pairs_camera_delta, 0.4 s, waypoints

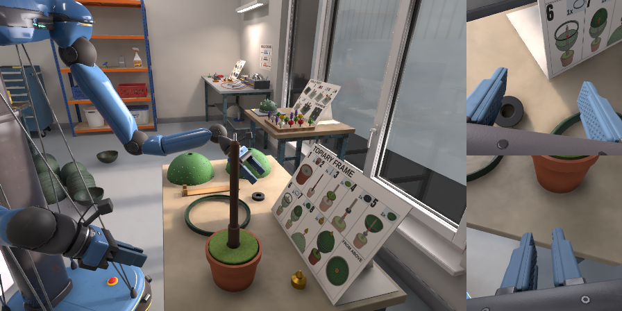R -223 236 626, 67 46 58, 58 16 -80, 20. L 92 76 1029, 69 72 -7, -42 33 -85, 80. Base. Camera 595, 1 -92 -39

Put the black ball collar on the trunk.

R: position x=-18 y=+1 z=-5 rotation rx=+5.9 ry=+2.0 rz=+10.1 | L: position x=-6 y=+26 z=+61 rotation rx=+0.9 ry=-7.0 rz=-4.7 | base forward=+0 left=+0 turn_left=+0.0
